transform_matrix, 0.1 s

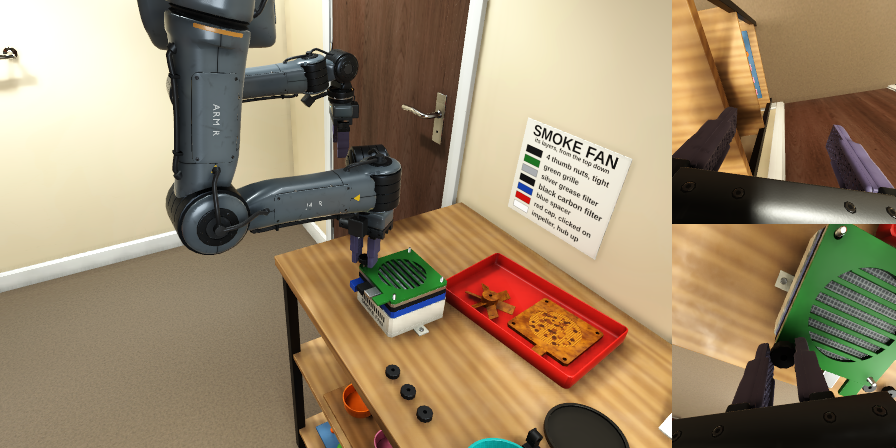R 238 -90 914, 0 0 -100, 80 -59 0, 25. L 240 315 991, 0 0 -100, 0 100 0, 94. Base. Camera 89 -836 1482, 10 84 -54, 99 -12 0
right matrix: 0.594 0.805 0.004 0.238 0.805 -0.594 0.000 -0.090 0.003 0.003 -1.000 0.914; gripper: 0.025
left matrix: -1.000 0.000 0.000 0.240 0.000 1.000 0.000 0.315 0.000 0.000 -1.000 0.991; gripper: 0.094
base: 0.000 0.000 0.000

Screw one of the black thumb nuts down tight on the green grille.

right matrix: 0.482 0.876 0.003 0.238 0.876 -0.482 0.000 -0.091 0.001 0.003 -1.000 0.913; gripper: 0.000
left matrix: -1.000 0.000 0.000 0.240 0.000 1.000 0.000 0.314 0.000 0.000 -1.000 0.991
